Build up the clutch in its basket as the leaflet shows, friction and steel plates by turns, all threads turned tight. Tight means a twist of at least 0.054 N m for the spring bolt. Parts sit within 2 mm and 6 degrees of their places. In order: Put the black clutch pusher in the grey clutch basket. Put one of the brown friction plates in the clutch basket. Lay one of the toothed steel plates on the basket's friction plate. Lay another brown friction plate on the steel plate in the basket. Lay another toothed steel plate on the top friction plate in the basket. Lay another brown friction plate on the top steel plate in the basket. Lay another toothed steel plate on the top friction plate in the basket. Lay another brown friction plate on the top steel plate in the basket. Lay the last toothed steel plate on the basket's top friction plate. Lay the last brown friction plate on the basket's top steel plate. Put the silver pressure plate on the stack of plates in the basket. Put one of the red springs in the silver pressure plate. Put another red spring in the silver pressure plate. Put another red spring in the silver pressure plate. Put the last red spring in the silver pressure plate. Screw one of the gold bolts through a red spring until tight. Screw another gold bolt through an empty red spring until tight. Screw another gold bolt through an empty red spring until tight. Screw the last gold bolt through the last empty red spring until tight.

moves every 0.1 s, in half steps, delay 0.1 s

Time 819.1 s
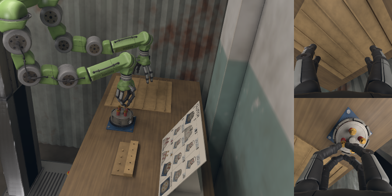C531 R485719595500600499419499441005t518491647i518512647m482506645r482495645e414670569 L508716675500600500436500576126t518576646i518424646m482429647r482572647e432665661

R498506498
R498504498
hold
hold
R500498500502520502500
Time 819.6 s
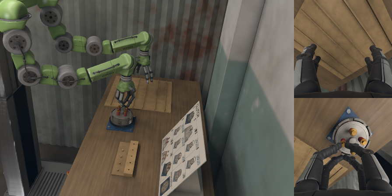C531 R485721595500600499419499441005t518491647i518512647m482506645r482495645e414671569 L508716675500600500436500576126t518576646i518424646m482429647r482572647e432665661

R504498500506544503500
R508498499508574501500
R512498499506600499500t500510496m500489495r500511495
R514498497506614499500
R514498495508618497500
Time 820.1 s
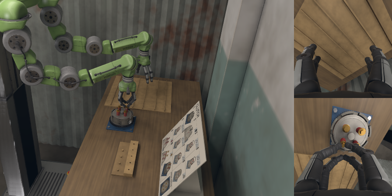C531 R488721596499600504400500498005t518490647i518512647m482506645r482495645e416673569 L508716675500600500436500576126t518576646i518424646m482429647r482572647e432665661

R511500491508618495500
R509500487506616496500
R507500485502616498500i500485494
R505500484500618500500
R503500484500618500500
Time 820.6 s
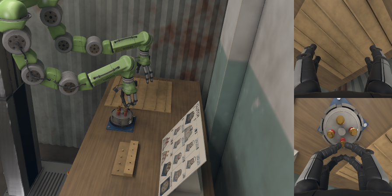C531 R491720593508600505452500588005t518490647i518512647m482506645r482495646e415679567 L508716675500600500436500576126t518576646i518424646m482429647r482572647e432665661

R498500482500616498500
R494500482500616498500
R493502485500612500500
R493502487500594500500
R493502491500568500500
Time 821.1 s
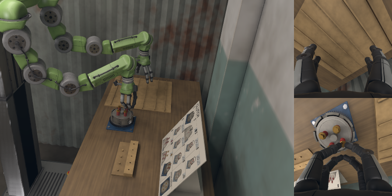C531 R491720589508600495552500585005t518490647i518511647m482506645r482495646e416681568 L508716675500600500436500576126t518576646i518424646m482429647r482572647e432665661

R496502494500536500500
hold
hold
R498502498498490500500t500508496i500489495m500492496r500508496
R500500500498478500500t500503499i500496499m500497499r500503499
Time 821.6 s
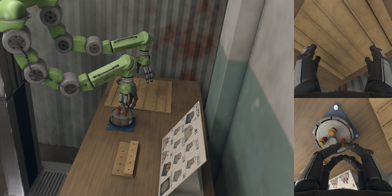C531 R491720588507600494570500571005t518490647i518511647m482506645r482495646e416681568 L507716675500600500436500576126t518576646i518424646m482429647r482572647e432665661

R500500504500456500500t500499500i500501500m500501500r500499500
R503498506500432500500t500499500m500501500r500499500
R503498510500410500500t500498500i500502500m500502500r500498500
R501498512500396500500t500498500i500502500m500502500r500498500
R497498514500392500500t500495500i500505500m500505500r500494500
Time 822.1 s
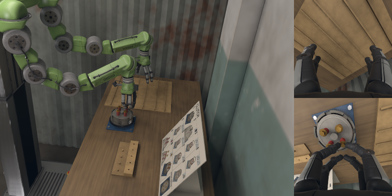C531 R492720591509600498520500598011t518487648i518514647m482508646r482492646e416681568 L508716675500600500436500576126t518576646i518424646m482429647r482572647e432665661

R495498512500392500500t500497499m500506500r500493500
R493498513502390500500i500501499
R491498511502390500500i500499500m500504501r500496501
R487498509500392500500i500498500
R485498507500392498500t500501500
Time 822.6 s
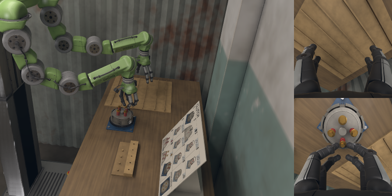C531 R491720595506600507427500569017t518484647i518516647m482515646r482485646e416679567 L508716675500600500436500576126t518576646i518424646m482429647r482572647e432665661

R484498503502392500500
R482500502500392500500
R484500497500390500500
R484500495500394500500
R488500495502414500500
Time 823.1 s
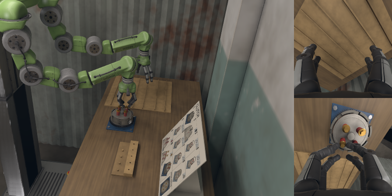C531 R487721596497600509403500476015t518485647i518515647m482515647r482485647e416675567 L508716675500600500436500576126t518576646i518424646m482429647r482572647e432665661

R490500495500438500500
R494498495500466500500
R496498496500488500500
hold
hold
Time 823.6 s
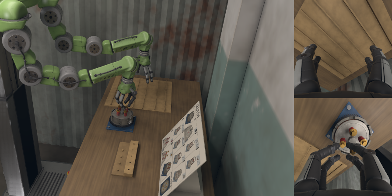C531 R485721595494600508420500441015t518485647i518515647m482515647r482485647e416672567 L508716675500600500436500576126t518576646i518424646m482429647r482572647e432665661

Rt500503500i500497500m500497500r500503500
Rt500505500i500494500m500495500r500505500
Rt500505500m500495500r500506500
Rt500499500i500494500m500495500r500506500
Rt500499500i500499500m500495500r500506500
Ri500500499m500495500r500506500
Rt500502499i500496498m500499499r500502499
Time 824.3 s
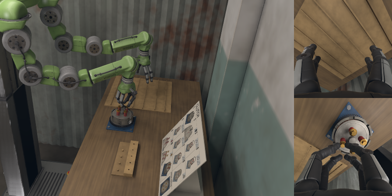C531 R485721595494600508419500441010t518486647i518512648m482509647r482492647e416672567 L508716675500600500436500576126t518576646i518424646m482429647r482572647e432665661

R498500500t500506498i500491497m500495497r500505497
R498500500500502500500t500507497i500488496m500492496r500508495
R500500500500518500500t500507497i500488496
R502500502500542500500t500507497i500488495m500491496r500509496
R508500501502574498500t500508497i500487495m500490496r500510496e498510498
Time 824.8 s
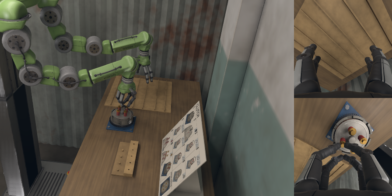C531 R485721595495600508414499449006t518488646i518510647m482507646r482495646e416672567 L508716675500600500436500576126t518576646i518424646m482429647r482572647e432665661

R512500501502600498500t500509496i500485494m500489495r500511495e498516498 Le504496500
R514500499500614500500
R514500495500618500500
R513500493500618498500
R513500489500616498500
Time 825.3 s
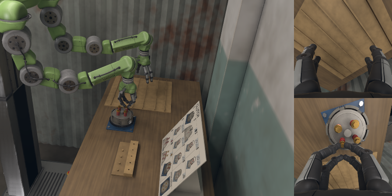C531 R489721595503600509409500541006t518488646i518510647m482506646r482495646e416676567 L508716675500600500435500576126t518576646i518424646m482429647r482572647e432664661

R509500485500616500500
R507500483500618500500
R504500482500616498500
R500500480498616498500
R496500480498616500500
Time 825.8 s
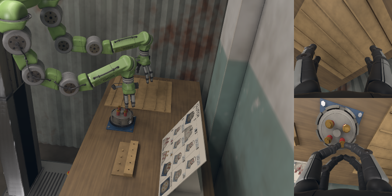C531 R492721592510600501493500600006t518488646i518510647m482506646r482495646e415680568 L508716675500600500436500576126t518576646i518424646m482429647r482572647e432664661

R492500481500614500500
R491500485500594500500
R491500489498568500500
R493500493498536500500
hold
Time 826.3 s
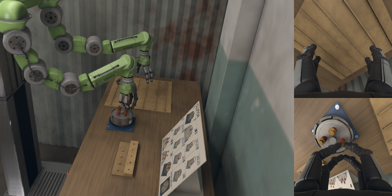C531 R491721589507600493569500572006t518488646i518510647m482506646r482495646e416681568 L508716675500600500436500576126t518576646i518424646m482429647r482572647e432664661

hold
R498502498500490500500i500485493m500489495
R498500500500478500500t500506498i500490495m500493497r500506497
R500500502500456500500t500500499i500499498m500502499r500497499
R500498504500434500500t500496501i500505500m500508501r500490501
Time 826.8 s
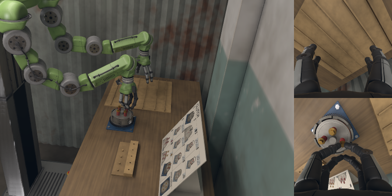C531 R491721589508600494563500578006t518488646i518510647m482507646r482495646e416681568 L508716675500600500436500576126t518576646i518424646m482429647r482572647e432664661

R501498508500416500500t500496500i500506500m500509501
R501498512498404500500i500505500
R499498512500398500500
R497496512500396500500i500501500
R495498512500398500500r500499500
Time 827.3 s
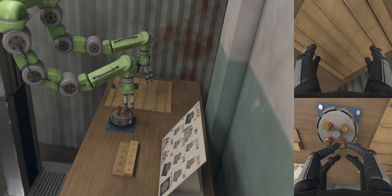C531 R492721592509600501485500599016t518484646i518516646m482515647r482485647e415681568 L508716675500600500436500576126t518576646i518424646m482429647r482572647e432664661

R491498513500398500500i500499500
R489498509502396500500
R487498507502398500500
R484498505500398500500
R484498503500396500500
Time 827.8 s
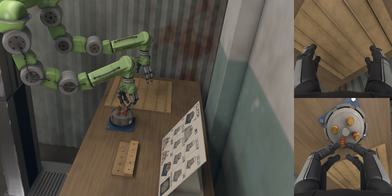C531 R490721595504600509411500546015t518484646i518516646m482516647r482485647e415678567 L508716675500600500436500576126t518576646i518424646m482429647r482572647e432664661

R484500499500398500500
R484502497500402500500
R486500497502418500500
R490498497502440500500
R494498497500468500500
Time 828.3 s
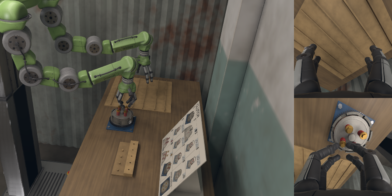C531 R486721596496599509407500463015t518484646i518515646m482516647r482485647e416674567 L508716675500600500436500576126t518576646i518424646m482429647r482572647e432664661

hold
hold
hold
Rt500504500i500495500m500495500r500505500
hold
Rt500504500i500495500m500495500r500505500
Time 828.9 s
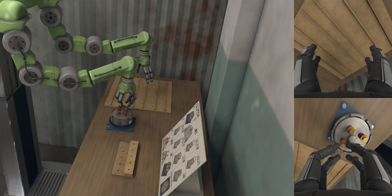C531 R486721595495600509411500455011t518486646i518514647m482514647r482486647e416673567 L508716675500600500436500576126t518576646i518424646m482429647r482572647e432664661

Rt500499500i500500499m500495500r500506500
Rt500499500i500500499m500495500r500505500
Rm500495500r500506500
Rt500501500i500499500m500498499r500502499
Rt500505498i500493498m500494497r500506497
Rt500508497i500488496m500489494r500511494
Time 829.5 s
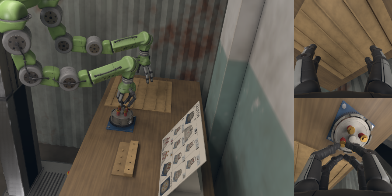C531 R486721595495600509411500455009t518487646i518513646m482507646r482494647e416673567 L508716675500600500436500576126t518576646i518424646m482429647r482572647e432664661

Rt500509497i500486495m500487494r500513494
R500500498500510498500
R502500498500526498500t500508497
R504500500500554500500t500508496
R510500499500584500500t500509496
R512500499500602500500
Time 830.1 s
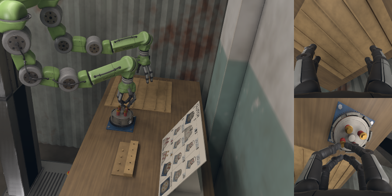C531 R486721596498600509403500475006t518489646i518510646m482506646r482495646e416674567 L507716675500600500436500576126t518576646i518424646m482429647r482572647e432664661

R514500495500610500500
R513500493502610500500e498508500
R511500489500610498500e498508500
R509500487500610498500
R507500485500610500500
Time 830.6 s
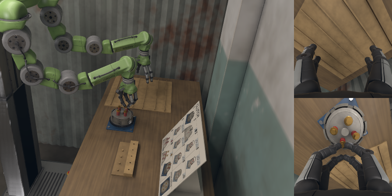C531 R490721595506600507426500567006t518489646i518511646m482506646r482495646e415678567 L508716675500600500435500576126t518576646i518424646m482429647r482572647e432664661

R503500484500610500500
R501500484500610500500
R496500482500610498500
R494500482500610500500
R493500485498598500500
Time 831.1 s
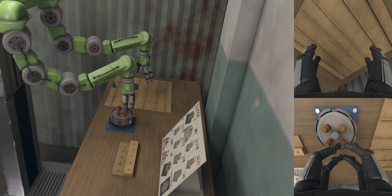C531 R492721591510600499518500598006t518489646i518511646m482506646r482495646e415681568 L508716675500600500436500576126t518576646i518424646m482429647r482572647e432664661

R493500489498576500500
R493500493500548500500
R496500494500522500500
hold
hold
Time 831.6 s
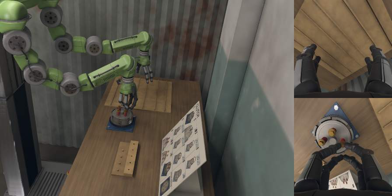C531 R491721589507600493570500571006t518489646i518511646m482506646r482495646e416681568 L508716675500600500436500576126t518576646i518424646m482429647r482572647e432664661

R498500498500490500500t500506498i500490496m500491496r500509496
R500500500500478500500t500502500i500497499m500497499r500503499
R500498502500456500500t500499500i500501500m500501500r500499500
R503498506500432500500i500502500m500501500r500499500
R503498510500412500500t500498500i500502500m500502500r500498500
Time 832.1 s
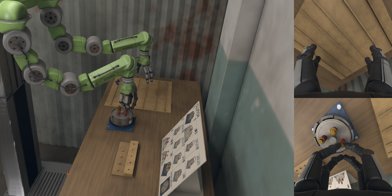C531 R491721589508600495558500582008t518488647i518512646m482507646r482494646e416681568 L508716675500600500436500576126t518576646i518424646m482429647r482572647e432664661

R501498512500398498500t500498500i500502500m500502500r500498500
R497498512500392498500t500497500i500503500m500503500r500497500
R495496512500392500500i500502500m500504500r500496500
R493498513500392500500t500499500i500501500m500505500r500494500
R491498511500392500500m500505500r500494500
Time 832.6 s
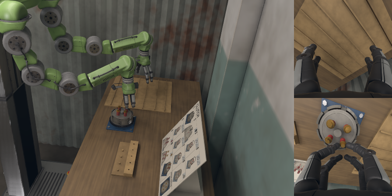C531 R492721593509600503470500595015t518485647i518515647m482511646r482490646e415680568 L508716675500600500436500576126t518576646i518424646m482429647r482572647e432664661

R489498509500390500500
R485498507502392500500
R482498504502392500500
R484498501500392500500
R484500497500390500500
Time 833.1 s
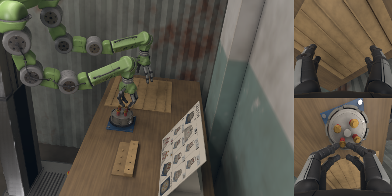C531 R489721596502600509403500526015t518485647i518516647m482515646r482485646e415677567 L508716675500600500436500576126t518576646i518424646m482429647r482572647e432664661

R484502495500394500500
R486500495500414500500
R490498495500438500500
R494498497500466500500
hold
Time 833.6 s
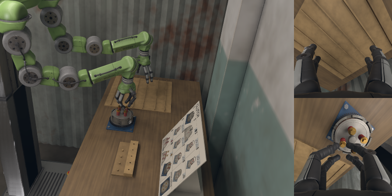C531 R485721595494600508416500445015t518485647i518516647m482515646r482485646e416672567 L508716675500600500436500576126t518576646i518424646m482429647r482572647e432664661

hold
hold
Rt500505500i500495500m500496500r500505500
hold
Rt500505500i500495500m500496500
Rt500499500i500499500m500496500r500505500
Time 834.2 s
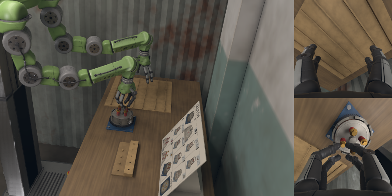C531 R485721595494600507419500441010t518488647i518513647m482513646r482488647e416671567 L508716675500600500436500576126t518576646i518424646m482429647r482572647e432664661

Rm500496500r500505500
Ri500500499m500496500r500505500
Rm500496500r500505500
Rm500496500
Rt500503499i500496499m500497499r500503498
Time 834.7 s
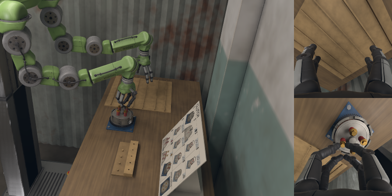C531 R485721595494600507419500441010t518487647i518513646m482508647r482494647e416671567 L508716675500600500436500576126t518576646i518424646m482429647r482572647e432664661

Rt500506498i500491497m500493496r500508496
R498498498502510500500i500491497m500493496
R500500500502528500500t500506498i500490497m500492496r500509496
R504500502500558500500t500507497i500490496m500491496r500510495
R510500501500590500500t500508497i500489496m500489496r500511495
R514500501500610500500t500509496i500488495m500488494r500512494
